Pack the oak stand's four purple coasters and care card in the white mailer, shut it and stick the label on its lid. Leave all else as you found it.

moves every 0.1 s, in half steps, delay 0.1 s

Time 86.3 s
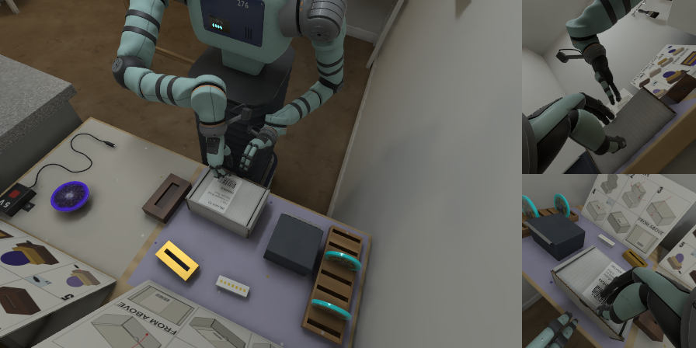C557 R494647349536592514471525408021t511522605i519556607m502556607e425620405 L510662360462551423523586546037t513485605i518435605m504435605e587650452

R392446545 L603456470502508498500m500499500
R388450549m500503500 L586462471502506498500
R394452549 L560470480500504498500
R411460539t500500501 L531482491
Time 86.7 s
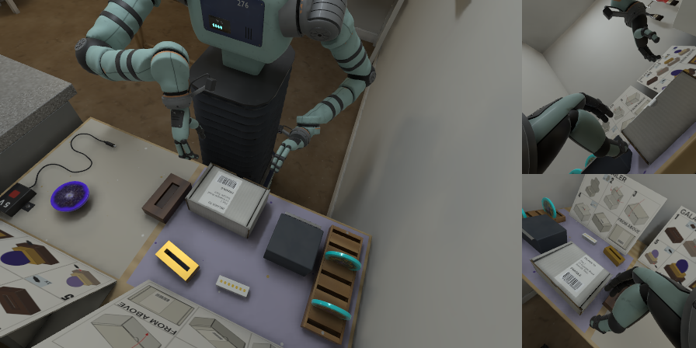C557 R473636359537592513471525408045t512510604i518568606m503567605e403614412 L531654354457553427526585546045t513489605i518432605m504432605e609636446

R435470529t500501501e451484535 L510492499
R466482518
R489492507 L500498500
hold
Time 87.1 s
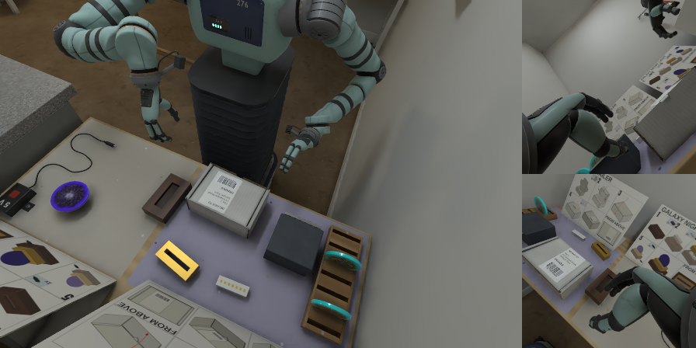C557 R459629365537592514471525408046t512510605i518568606m503568605e391610419 L536652353457553427527585546045t513490605i518432605m504432605e613632444

hold
hold
hold
hold
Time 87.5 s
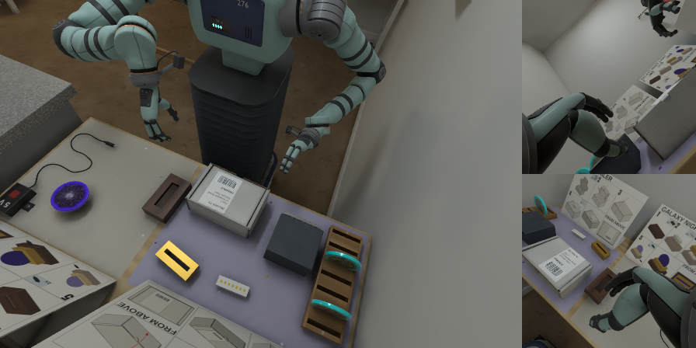C557 R459629365536592514471526408045t512510605i518568606m503568605e391610419 L536652352457553427527585546045t513490605i518432605m504432605e612632444

hold
hold
hold
hold
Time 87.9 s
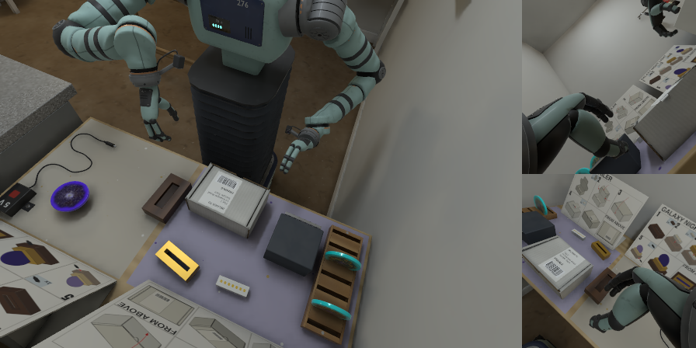C557 R459629365536592514471526408045t512510605i518568606m503568605e391610419 L536652352457553427527585546045t513490605i518432605m504432605e612632444

hold
hold
hold
hold
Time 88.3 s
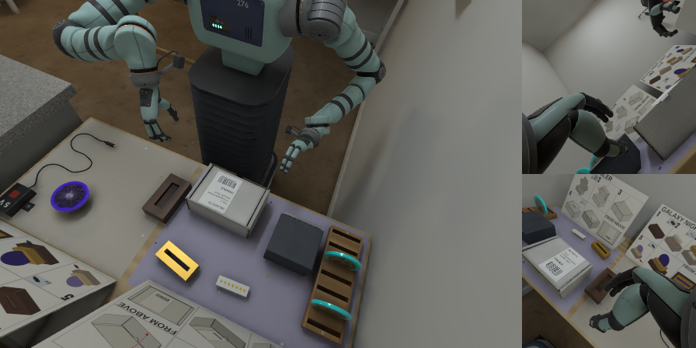C557 R459629365536592514471526408045t512510605i518568606m503568605e391610419 L536652352457553427527585546045t513490605i518432605m504432605e612632444

done
